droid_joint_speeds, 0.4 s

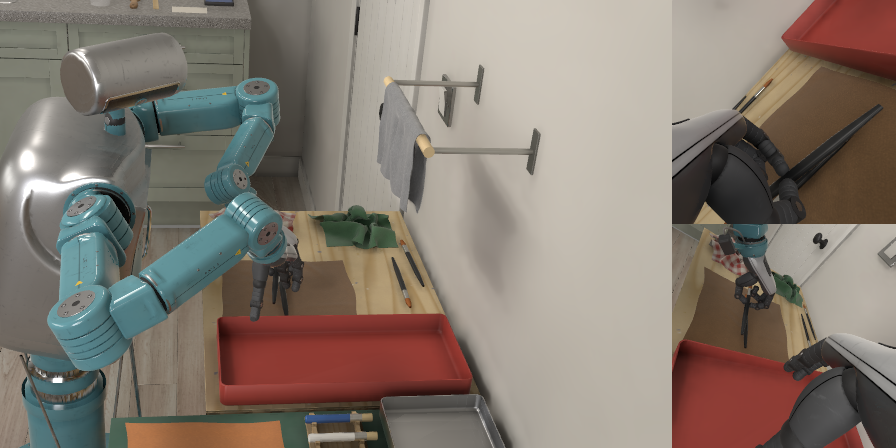R joints 132 92 -93 124 116 -76 -20, 402 -326 172, 0 0 -100, 57 82 -1, 96, tips 15 -12 123, 21 106 124, 4 106 125. L joints 113 9 -103 122 56 -88 113, 438 -28 36, 0 -1 -100, -100 8 0, 1, tips 18 -35 106, 19 -56 108, 6 -45 64. Torso joints 181. Base. Camera 262 -1662 1019, 15 87 -46, 99 -14 8

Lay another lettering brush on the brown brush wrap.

[0.00, 0.00, 0.00, 0.00, 0.00, 0.00, 0.00, 0.00, 0.000, 0.000, 0.000, 0.000, 0.000, 0.000, 0.000, 0.000, 0.000, -0.06, -0.06, -0.03, -0.06, -0.03, -0.06, 0.11, 1.00, 0.000, 0.000, 0.000, 0.000, 0.000, 0.000, 0.000, 0.000, 0.000, 0.000, 0.000, 0.000, 0.000]
